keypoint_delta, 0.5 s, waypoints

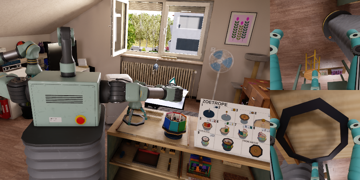R 34 652 1196, 1 100 0, 57 0 -82, 142, tips 0 -87 144, 72 42 146, -72 42 146. L -593 427 1113, 0 100 0, 100 0 10, 142, tips 0 82 147, 71 -41 147, -71 -41 147. Base. Camera 1588, 2 34 94, 100 -6 0

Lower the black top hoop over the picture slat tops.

R534383485502500497495501503t500511504i487491504m512489504 L499500499501500500501500500 B500500500
